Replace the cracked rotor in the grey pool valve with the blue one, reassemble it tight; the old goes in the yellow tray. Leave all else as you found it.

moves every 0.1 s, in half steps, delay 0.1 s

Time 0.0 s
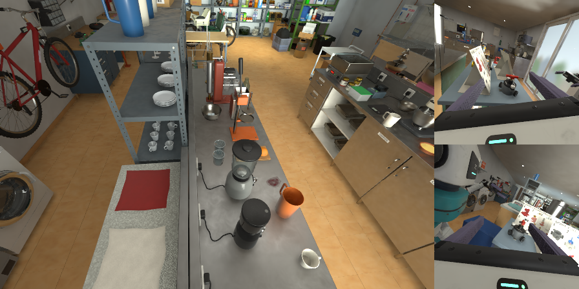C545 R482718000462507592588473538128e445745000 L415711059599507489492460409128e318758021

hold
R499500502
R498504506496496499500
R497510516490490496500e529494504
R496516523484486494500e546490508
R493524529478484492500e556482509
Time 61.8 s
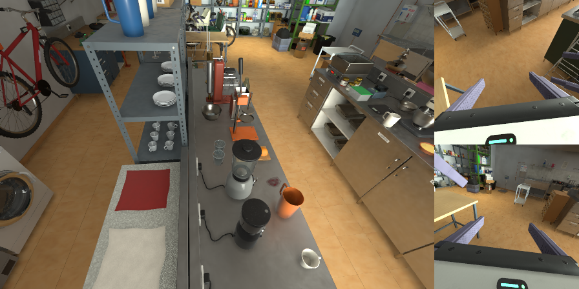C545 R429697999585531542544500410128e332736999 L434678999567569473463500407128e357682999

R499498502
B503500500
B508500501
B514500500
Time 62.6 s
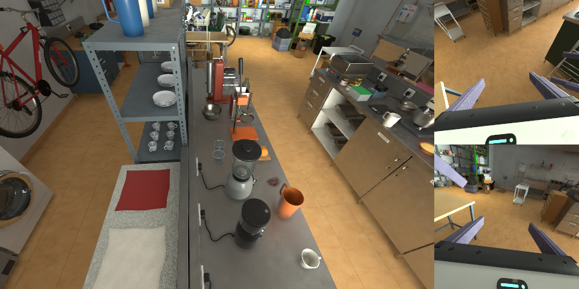C545 R440696999586531541544500410128e342736999 L445678999567569472462500408128e368682999

B538500500
B542500500
B545500500
B549500499
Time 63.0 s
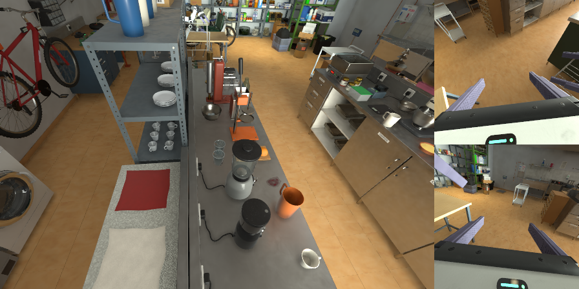C545 R457696999586531541544500410128e358736999 L463678999567569472462500408128e384682999

B553500499
B556500500
B559500500
B562500499
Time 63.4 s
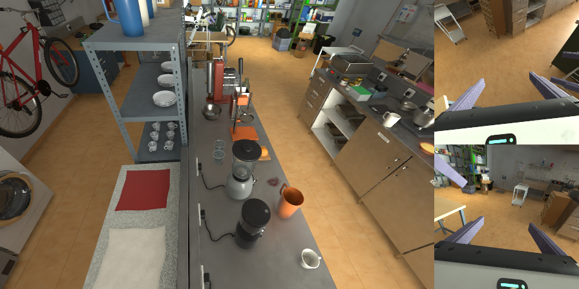C545 R481696999586531541543500410128e381736999 L487678999567569472462500408128e408682999

B565500499
B567500500
B569500500
B570500499
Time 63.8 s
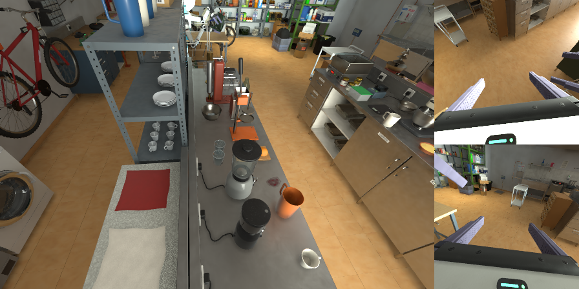C545 R506696999586531541543500410128e410736999 L512678999566569472462500408128e437682999

B571500499
B572500499
B572500499
B572500500
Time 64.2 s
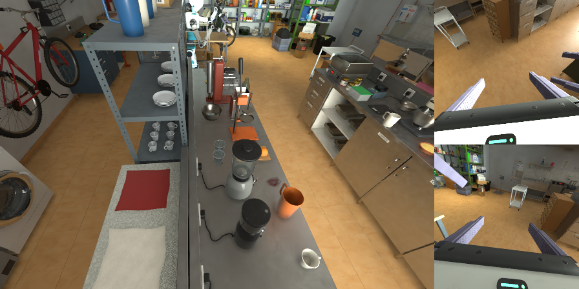C545 R542696999586531541543500410128e441736999 L548678999566569472461500408128e468682999

B572500500
B572500499
B571500499
B569500500
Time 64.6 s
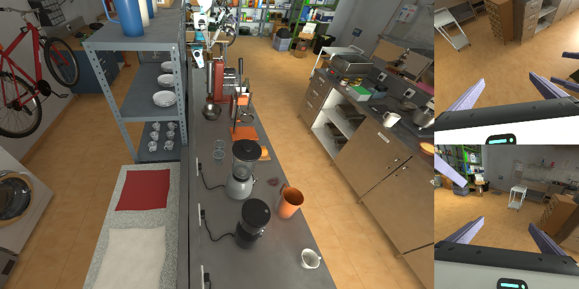C545 R574696999586531541543500410128e473736999 L580678999566569472461500408128e501682999

B567500500
B565500499
B563500499
B561500500
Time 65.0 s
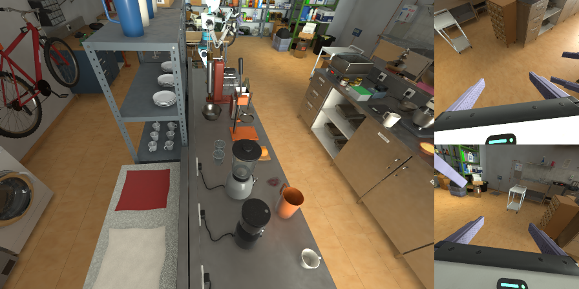C545 R604696999586531541543500410128e503736999 L610678999566569472461500408128e531682999

B558500500
B554500499
B551500499
B547500500
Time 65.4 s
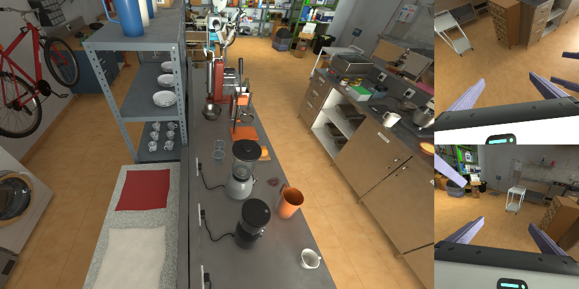C545 R629696999586531540543500410128e529736999 L635678999566569472461500408128e557682999

B543500500
B539500500
B534500500
B530500499
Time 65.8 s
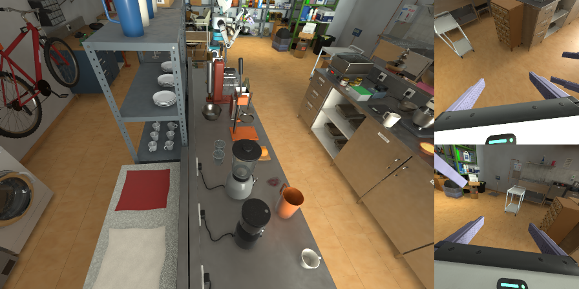C545 R648696999586531541543500410128e549736999 L654678999566569472461500408128e577682999

B525500499
B520500500
B515500500
B511500500
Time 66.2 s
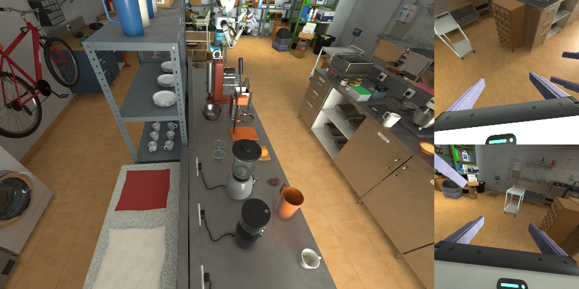C545 R658697999586531540543500409128e560736999 L664678999566569472461500408128e588682999

B506500500
B503500499
B504500497
B508500494
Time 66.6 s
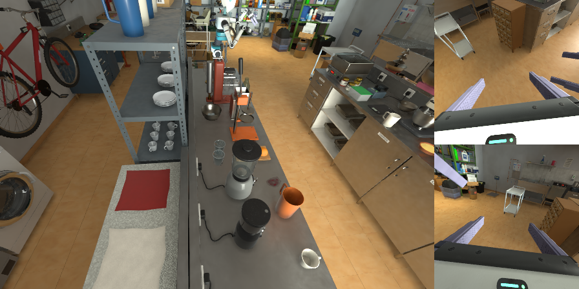C545 R660696999586531540542500409128e563736999 L667678999566569471460500408128e592682999

B513500491
B518499487
B523499484
B527500481
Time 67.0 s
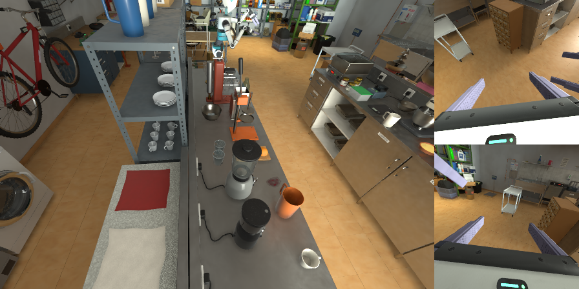C545 R665696999588531537539500408128e566736999 L673678999565569469457500410128e599682999

B531500478
R500500500 B535499475
B539499473
B543499470
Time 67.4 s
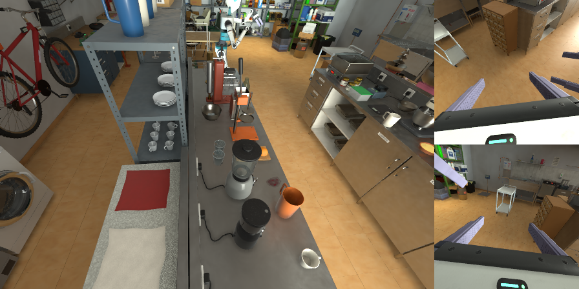C545 R676696999590531531533500405128e574736999 L688678999563569465451500413128e618682999

R501502498 L501500498 B546499467
B550498465
B553498462
L501502498 B556498460
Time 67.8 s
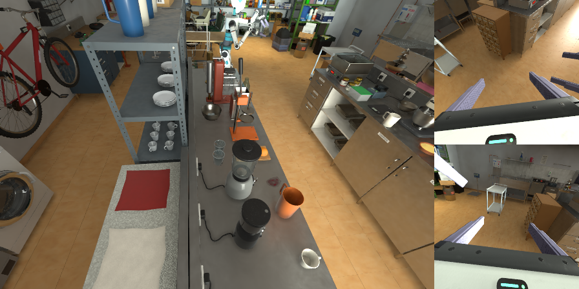C545 R691696999593531521523500403128e584736999 L709678999559569458442500418128e646682999

B558498458
B561497457
B564497455
B566497453
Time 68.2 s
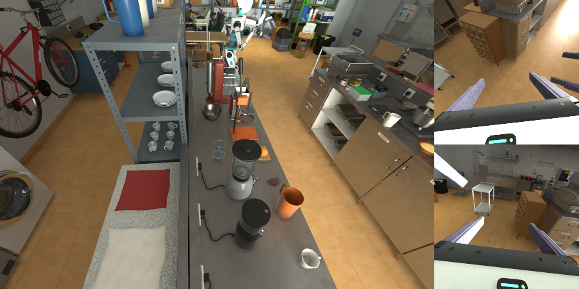C545 R708696999595531509509500400128e597736999 L731678999553569451432500427128e679682999

B568497452
B569497451
B570497450
B571497449
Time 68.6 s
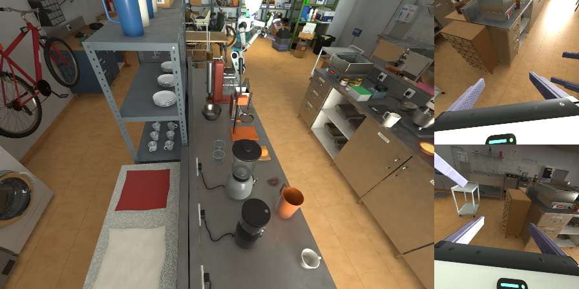C545 R723696999595531494494500400128e612736999 L753678999545569444422500438128e714682999

B572496448
R498500499 B573496448
B573497448
B573497449
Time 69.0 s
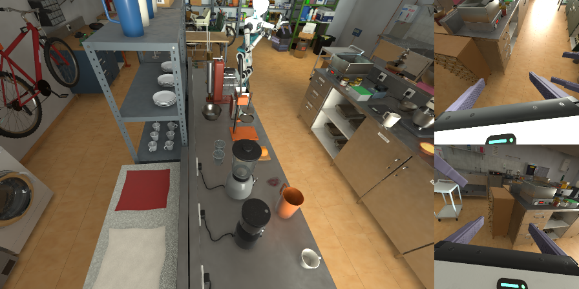C545 R733696989593531479478500402128e624736999 L771678999535569437413500452128e748682999

B572497449
B571496449
B571496449
B570497451
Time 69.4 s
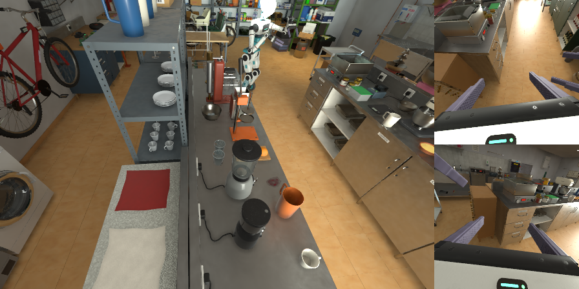C545 R739696956588531464463500407128e635736995 L782678988524569432406500466128e776682999

B568497452
B566497453
B564497454
R500500500 B562498456
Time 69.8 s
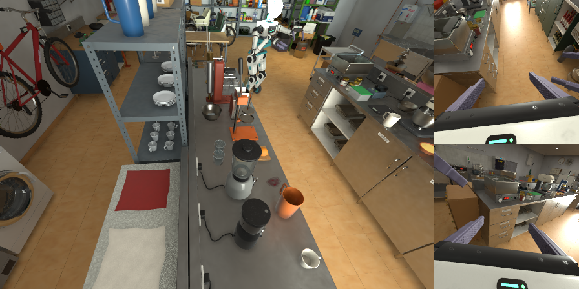C545 R740696926582531452449500414128e643736980 L787678950514569429402500481128e797682999

B559498458
B556498460
B553498462
B550498464
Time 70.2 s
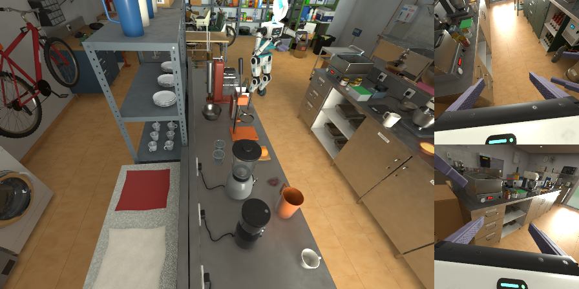C545 R737697899575531441439500421128e648736965 L787678918505569428400500493128e810682999

B547499466
B544499469
B540499472
B536499475
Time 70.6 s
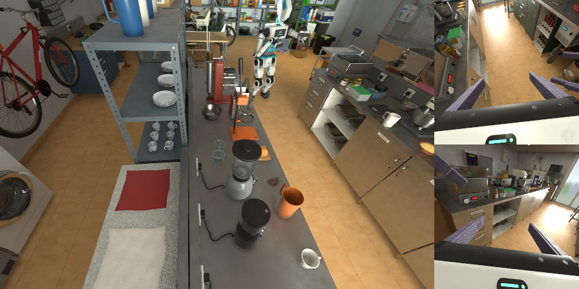C545 R732696879569531434431500428128e650736953 L784678892497569428400500504128e817682988

B531499478
R502498501 B527499480
B523500483
L502500501 B519500487
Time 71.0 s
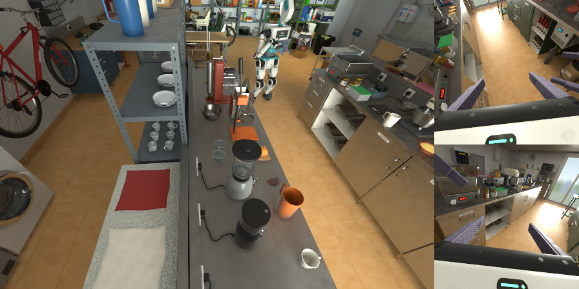C545 R727696866564531430426500433128e651736945 L780678875492569428401500511128e820682968

R502500501 B514500490
B510500493
B505500496
hold
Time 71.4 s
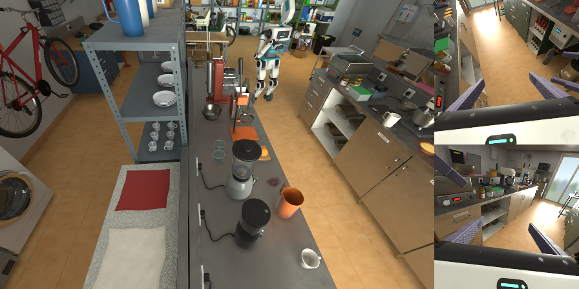C545 R725696860562531428424500435128e651736941 L778678869490569429401500513128e821682959

hold
hold
hold
hold
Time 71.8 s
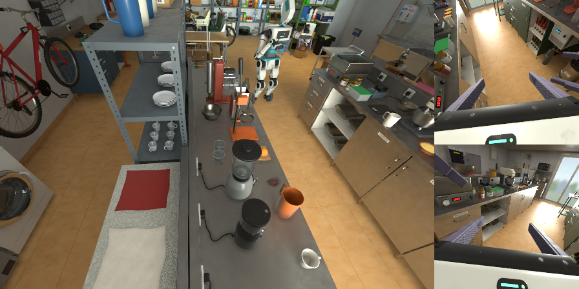C545 R725696861562531428424500435128e651736941 L778678869490569429401500513128e821682958

B507500494
B519500483
B534499471
R500504494 L499506492 B546498461
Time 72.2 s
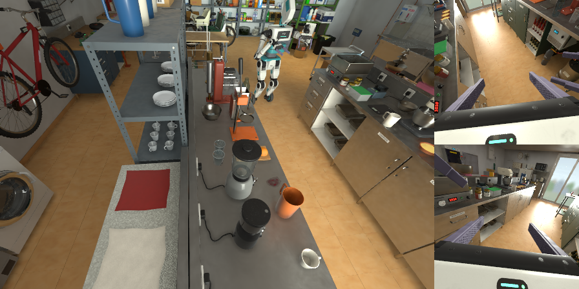C545 R722696856559530425422500438128e651736939 L775678862488569429401500517128e821682953

R498504496 L497504495 B554498454
R497502497 B557498450
B557497449
B553497453
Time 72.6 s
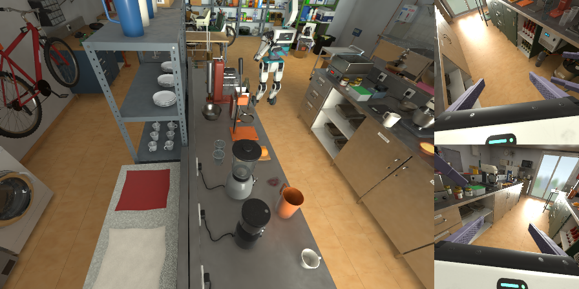C545 R706696834548531418414500450128e648736928 L760678833478569432405500531128e819682918

B546498460
B535499470
L502496504 B521500481
R502496504 L502496504 B507500493
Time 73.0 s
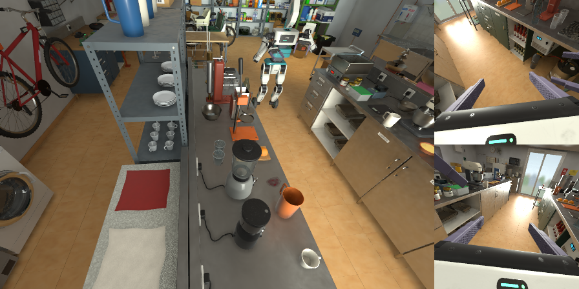C545 R692697819538531413409500460128e645736918 L745679811470570435409500542128e813682887

R503496505 L503496505 B502500499
B504500501
B509500500
B514500500
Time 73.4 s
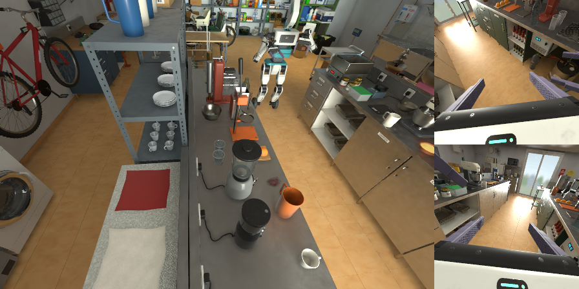C545 R692696818538531413408500460128e644736916 L745678810470569435409500542128e812682883

B518500500
B521500500
B525500500
B529500500
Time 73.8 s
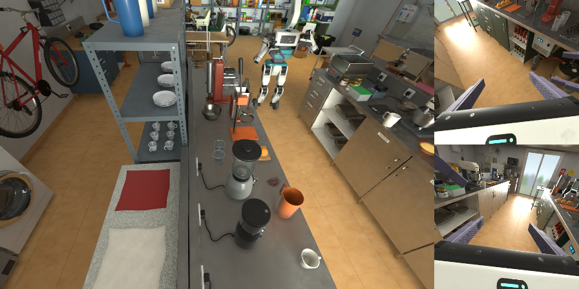C545 R692696809538531413408500460128e645736909 L746678801470569435409500542128e813682876

B532500500
B535500500
B538500500
B541500500
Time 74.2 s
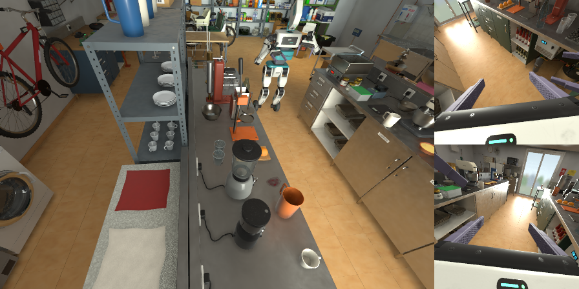C545 R694696795538531413408500460128e646736895 L747678787470569435409500542128e814682862

B544500500
B547500500
B550500499
B553500499
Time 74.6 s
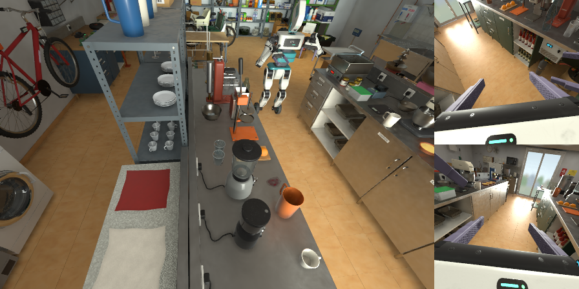C545 R696696774538531413408500460128e648736875 L749678766470569435409500542128e816682842

B556500500
B558500500
B560500500
B562500500
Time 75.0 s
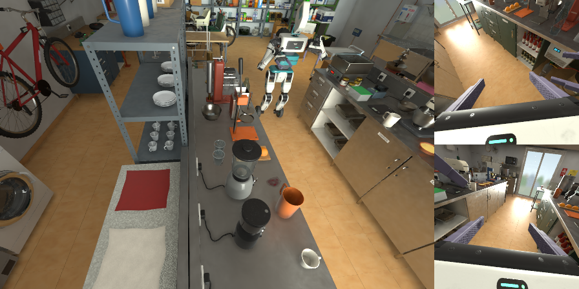C545 R698696749538531413408500460128e650736851 L751678741470569435409500542128e818682817

B564500500
B566500500
B568500500
B569500500
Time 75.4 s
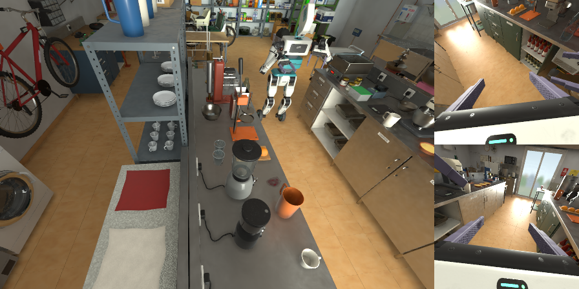C545 R700696720538531413408500460128e653736822 L753678712470569435409500542128e820682789

B570500500
B571500500
B572500500
B573500499
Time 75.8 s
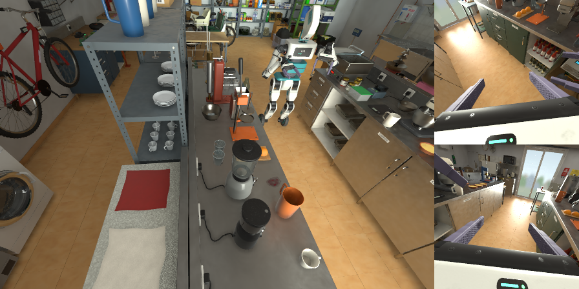C545 R703696688538531413408500460128e656736791 L756678680470569435409500542128e823682757

B574500499
B574500500
B574500500
B574500500
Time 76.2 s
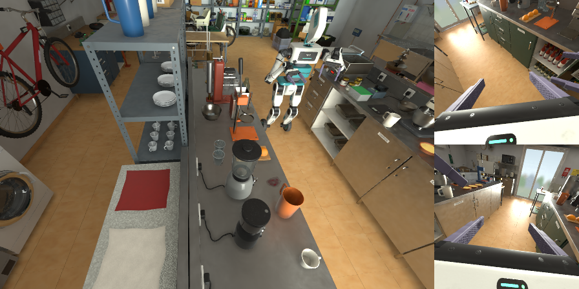C545 R706696655538531413408500460128e658736758 L759678647469569435409500542128e826682724

B573500500
B573500500
R500500500 B572500500
B571500500
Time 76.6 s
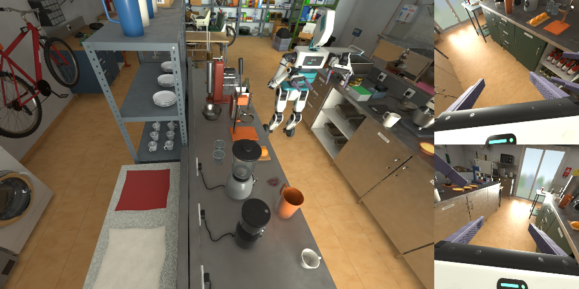C545 R709696622538531413408500461128e661736725 L762678614469569435409500542128e829682691

B570500500
B569500500
B568500499
B566500499
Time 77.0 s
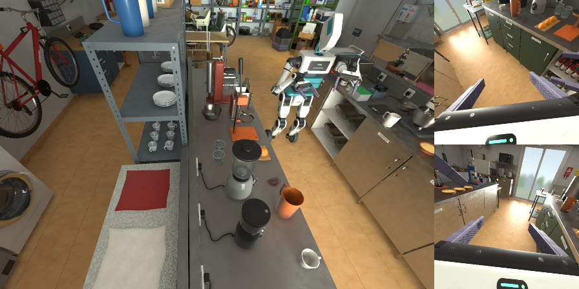C545 R711696591537531413408500461128e664736693 L764678583469569435409500542128e832682660

B564500500
B562500500
B560500500
B558500500
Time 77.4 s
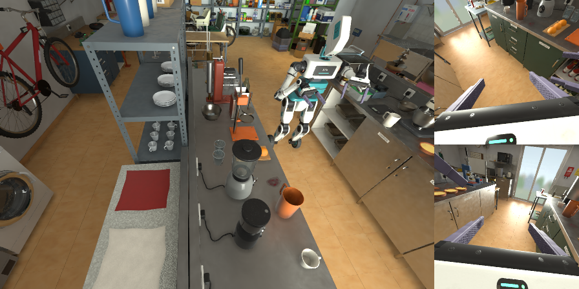C545 R713696563537531412408500461128e666736665 L766678554469569435409500543128e834682630

B556500500
B553500500
B550500500
B547500500
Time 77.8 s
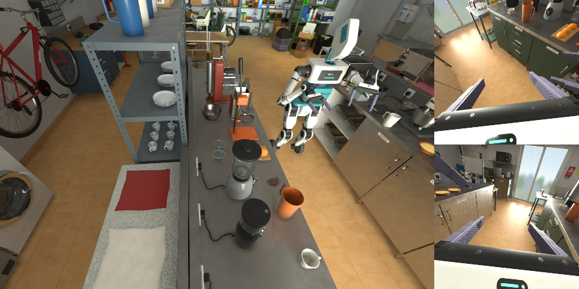C545 R716697538537531413408500461128e669736639 L769678530469569435409500543128e836682605

B545500500
B542500500
B538500500
B534500500
